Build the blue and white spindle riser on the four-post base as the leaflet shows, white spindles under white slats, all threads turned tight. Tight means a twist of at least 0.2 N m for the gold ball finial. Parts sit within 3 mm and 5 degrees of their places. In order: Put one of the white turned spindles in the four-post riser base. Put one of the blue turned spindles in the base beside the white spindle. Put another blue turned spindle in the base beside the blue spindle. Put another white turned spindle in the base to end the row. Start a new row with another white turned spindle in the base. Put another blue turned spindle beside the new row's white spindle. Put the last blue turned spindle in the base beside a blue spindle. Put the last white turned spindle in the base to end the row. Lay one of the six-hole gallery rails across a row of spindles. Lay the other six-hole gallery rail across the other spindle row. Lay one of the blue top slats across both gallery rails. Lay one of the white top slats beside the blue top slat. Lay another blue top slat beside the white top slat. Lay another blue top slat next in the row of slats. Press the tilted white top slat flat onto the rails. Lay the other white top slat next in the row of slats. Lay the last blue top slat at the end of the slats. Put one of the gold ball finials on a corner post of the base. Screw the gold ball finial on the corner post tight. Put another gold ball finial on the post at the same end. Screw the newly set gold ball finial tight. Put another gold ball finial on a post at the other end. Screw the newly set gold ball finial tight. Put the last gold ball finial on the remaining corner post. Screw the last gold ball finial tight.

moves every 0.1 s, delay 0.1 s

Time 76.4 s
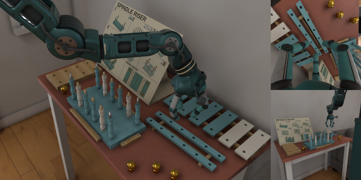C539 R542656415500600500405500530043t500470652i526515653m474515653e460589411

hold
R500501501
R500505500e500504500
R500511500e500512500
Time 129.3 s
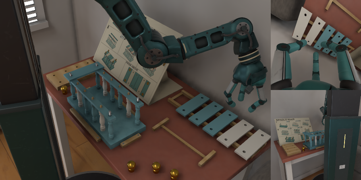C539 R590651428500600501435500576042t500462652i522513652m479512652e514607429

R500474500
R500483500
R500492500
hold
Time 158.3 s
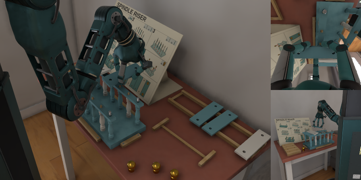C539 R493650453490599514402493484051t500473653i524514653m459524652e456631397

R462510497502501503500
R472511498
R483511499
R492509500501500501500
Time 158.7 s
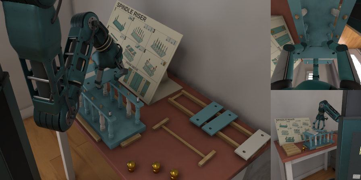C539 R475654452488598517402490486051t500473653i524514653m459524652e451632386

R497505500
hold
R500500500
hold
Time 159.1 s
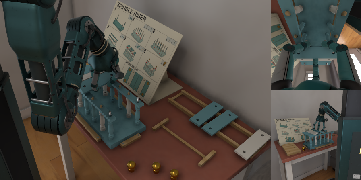C539 R474656452487598518402489486051t500473653i524514653m459524652e451632385

hold
R501501500
R501502500
R500503500
R500504500499501500500
R500504500
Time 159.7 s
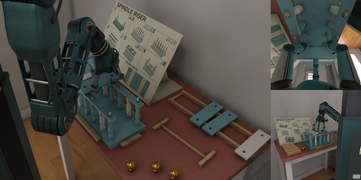C539 R474657452487598517402489486051t500473653i524514653m459524652e451632384

R500503501500500500500
R500502500
R500502500t500499499i500500499m502499500
hold
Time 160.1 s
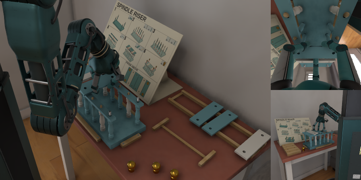C539 R474658452487598517402489486051t500473653i524514653m459523652e450632384

hold
hold
Rt500501500i499499500
Rt500499500i501500500m498501500
Rt500498501i502501501m496502500
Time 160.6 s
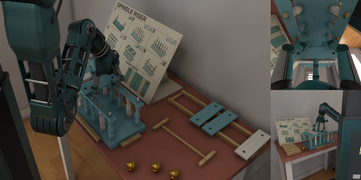C539 R474658452487598517402489486052t500472652i524514652m459523652e450632384

Rt500497501
Ri503501501m496502500
hold
R499501501t500501500i500500499
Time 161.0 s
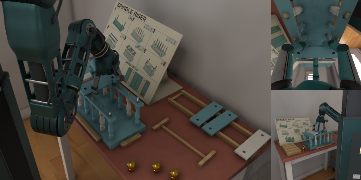C539 R475658452487598517402489486056t500469653i527515653m459524652e450632384

hold
Ri499499499
Rt500501499
Rt500502499
hold
Rt500502499
hold
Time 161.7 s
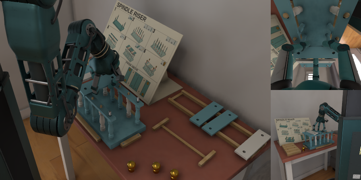C539 R474658452487598517402489486054t500471652i526515652m459524652e450632383

R499500501
R499496501t500501500
R499491501t500500501
R498487502t500500501
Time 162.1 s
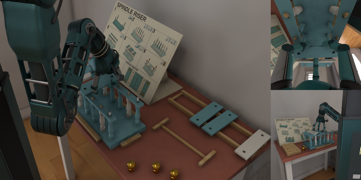C539 R474656452487598517402489486055t500472652i526515652m457525652e451632385

R497486504t500499500
R494490509t500499500m501500500
R490495513
R489499514
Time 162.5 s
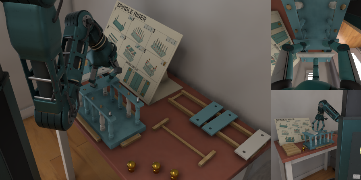C539 R472652455487598517402489486056t500471652i526515652m456525652e452632390

R490501512
R494504507
R498505503
hold
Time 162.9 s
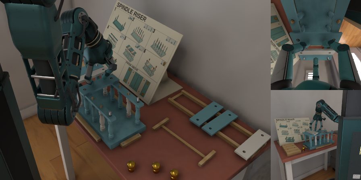C539 R469654459487598517402489486056t500471652i526515652m457525652e452632392

R500502500
hold
R499502500
R500503500
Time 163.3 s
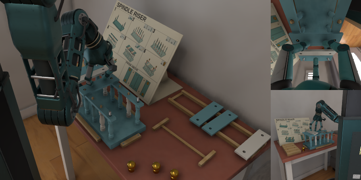C539 R469654459487598517402489486056t500471652i526515652m457525652e452632392

R501503499
R501498499
R500494499t500499501i499499501
R500492500
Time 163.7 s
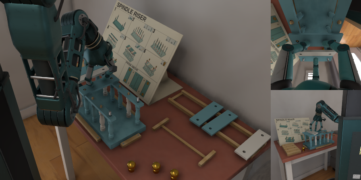C539 R469654459487598517402489486056t500471653i526515652m457525652e452632392

R500492500
R500494500
Rt500500499
Ri500500499
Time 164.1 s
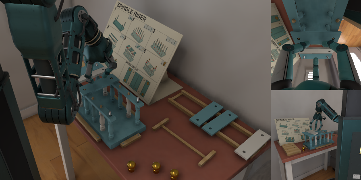C539 R469651459487598517402489486055t500471652i525514653m457525652e452632393

hold
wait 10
R500495500501500499500
R501490500502500498500
R506487499503501496500
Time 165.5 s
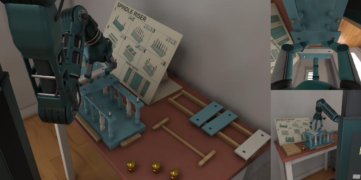C539 R469650459488598518401490486056t500471652i525514652m457525652e452632394

R513487498502501496500
R523491497499500498500
R532497497496499501500
R541507497495499502500
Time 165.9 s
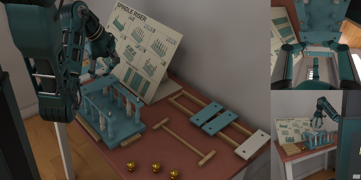C539 R476646458491598519401494486056t500471652i525514652m457525652e454631397

R547514495496499501500
R549517494497499499500
R549518494497499498500
R549519494497499498500
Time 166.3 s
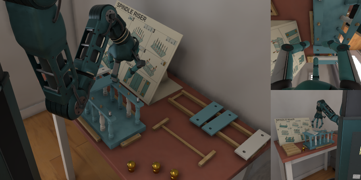C539 R496651456489599513401491485056t500471652i525514652m457525652e459631399

R549518494498499497500
R549518494498499497500
R549519494498500497500
R549519494498500497500
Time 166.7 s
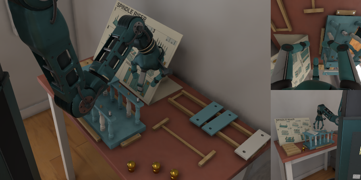C539 R517659453491599509402493484056t500471652i525514652m457525652e466630402

R549518495498499497500
R549518495498499497500
R549519494498499497500
R549519495498499497500
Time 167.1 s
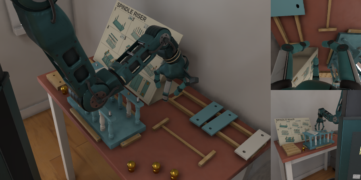C539 R539667450494600505402495483056t500471652i525514652m457525652e476626406

R549518495498499496500
R549518495498499496500
R547518495498499497500
R541515496498500497500
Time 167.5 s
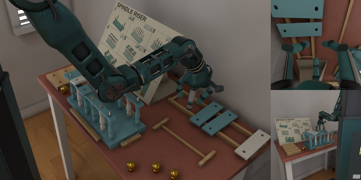C539 R560675448497600502402498482056t500471652i525514652m457525652e490620410

R534512497
R524509498499499498500
R514505499
R506502500
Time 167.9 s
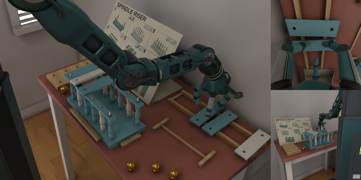C539 R573680446499600500402499481056t500471652i525514652m457525652e499614413

hold
hold
R500503500500499499500
R501507500
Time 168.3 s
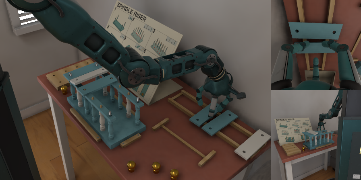C539 R574680446500600500402500481056t500471652i525514652m457525652e499613413

R500512500500499500500
R501514500501499500500
R501512500
R500508500
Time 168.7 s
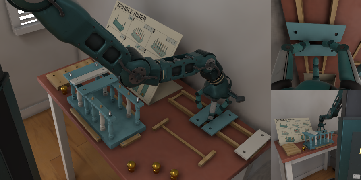C539 R574685446500600500402500479055t500471652i525514652m457525652e500613413

R500504500
Ri501500501
Rt500500501
hold
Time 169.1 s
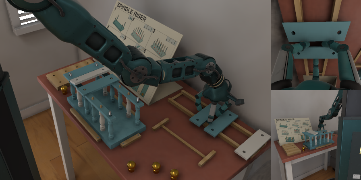C539 R574687446500600500402500479055t500471652i525514652m457525652e500612413

hold
Rt500501500i498499499m503498500
Rt500503500
Ri498499500
Rt500501499m503498500
hold
Ri499499500m502499501
hold
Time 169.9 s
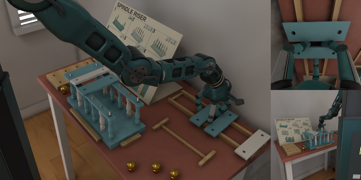C539 R574687446500600500402500479052t500473652i524514653m458524653e500612413

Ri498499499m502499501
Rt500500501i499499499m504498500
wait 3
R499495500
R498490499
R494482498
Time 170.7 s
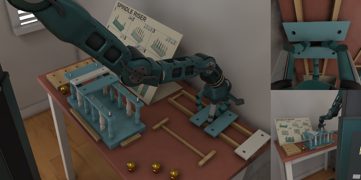C539 R574686446500600500402501479052t500472653i524514652m459524653e499613413

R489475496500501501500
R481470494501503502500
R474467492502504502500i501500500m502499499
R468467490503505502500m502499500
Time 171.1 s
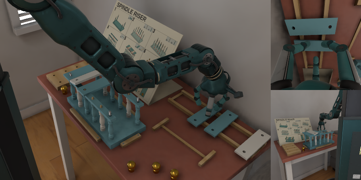C539 R568675444499600502402500482049t500473653i523513652m462522653e491619409

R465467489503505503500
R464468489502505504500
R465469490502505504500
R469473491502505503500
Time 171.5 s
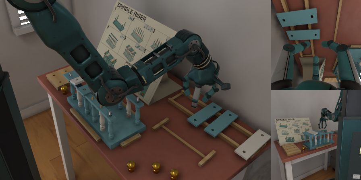C539 R553660440497600506401498489048t500473653i524514652m463521653e482625404

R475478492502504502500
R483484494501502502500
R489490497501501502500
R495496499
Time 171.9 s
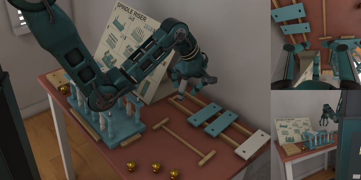C539 R544652436495599509400496494048t500473653i524514652m463521653e478626403

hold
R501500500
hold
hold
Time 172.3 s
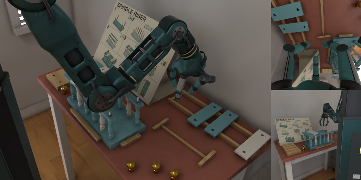C539 R543651436495599510400495494048t500473653i524514652m463521653e478626403

hold
R504503501499500500500t500491500i507504501m505497500
R508508503t500487500i511506501m501499500
R516515506499498499500i510506500
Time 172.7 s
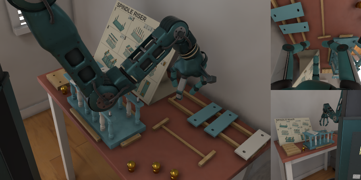C539 R545653437494599509400495494055t500465653i529517653m466520653e479626403

R523522507498497498500
R530529509497497498500
R535533511497496498500
R537536512497496497500
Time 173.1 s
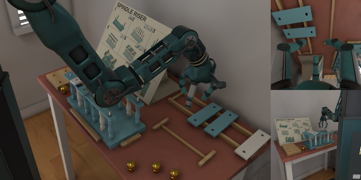C539 R557664441496600504401496489064t500460653i535520652m465520653e485623406

R537535512497496497500
R532530511498496497500
R527525509498497497500
R519518506499498497500
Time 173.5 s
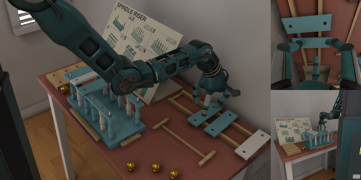C539 R571678445498600500401498484064t500460653i535520652m465520653e496616412

R512511504
R505505501500499498500
hold
hold
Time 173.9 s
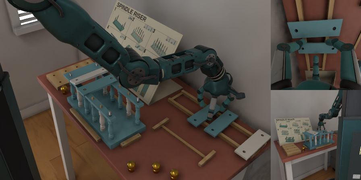C539 R574681446500600500402500482064t500460653i535520652m465520653e498614413

hold
Rt500504500i498499501m497502500
hold
Rt500504500m497502500
R500500500t500504500i497498500m497502500
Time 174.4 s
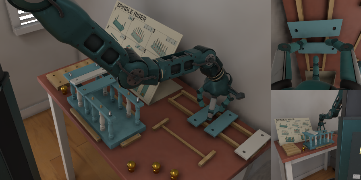C539 R574681446501600500402501482063t500463653i534519653m463522653e498614413

Rt500504500i497498500m497502500
Rt500505500i497498500m497502500
Rt500505500i497498500m497502500
Ri497498500m497502500
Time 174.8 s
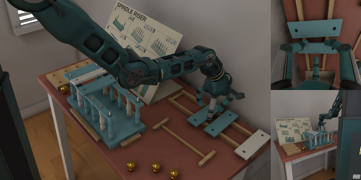C539 R574681446501600500402501482060t500467653i531518653m460523653e498614413

Ri497498500
Ri497498500
hold
hold
R500503500500500501500
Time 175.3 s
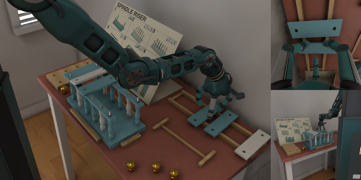C539 R574681446501600500402501482056t500471653i526515653m457525653e498614413

R500506500
R500511500
R500514500500501500500
R500512500
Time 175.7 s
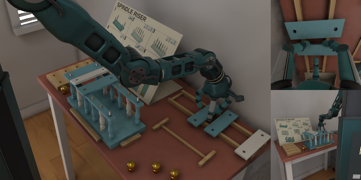C539 R574685446499600500401499483056t500471653i526515653m457525653e500613413

R500508500
hold
Ri499500500
Ri500500499
Ri500500499
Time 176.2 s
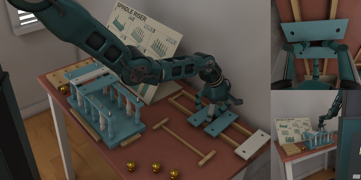C539 R574687446500600500401500483055t500471653i525514652m457525653e500612414

Rt500502500i499499500m505497500
Ri498499500
Ri497498501m505497500
Rt500501499m506497499
Rt500502498
hold
Rt500503498i498499499m506497499
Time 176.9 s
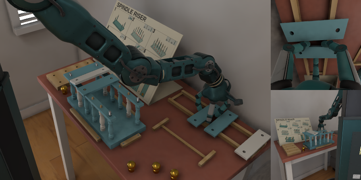C539 R574687446500600500401500483051t500472652i523514653m460523653e500612414

Rt500503499i500500499
Rt500503500i502501499
hold
hold
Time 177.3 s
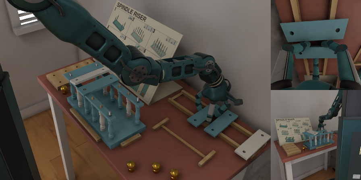C539 R574687446500600500401500483051t500473652i524514652m460523653e500612414

hold
R500495500
R500488500
R500477500t500499500i498499500
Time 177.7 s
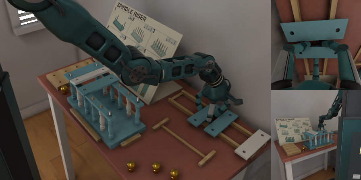C539 R574686446500600500401500483052t500473652i525514652m460523653e500612414

R500467500
R498458500i497499501
R494455501
R487459503501500501500t500502500i497498500
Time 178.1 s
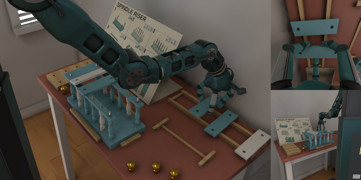C539 R573673446500600500401500483052t500472653i525514653m460523652e498614412

R477467506501500502500t500503500i496498499
R465478509502500503500
R457486511502501503500
R450492512502501503500
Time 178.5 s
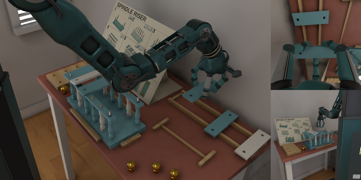C539 R561658449498600503401499483051t500472653i524514654m460523652e489619412

R448495512503500503500
R447497511503500503500
R447497510503501503500
R446496506503501503500
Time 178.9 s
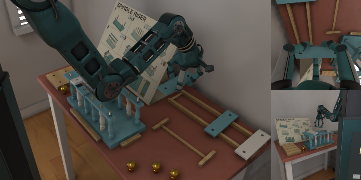C539 R539655454495600507401497484051t500473653i524514654m460523652e476626409

R447496500502501503500
R447496493502501504500
R447497489503501504500
R447497485503500503500
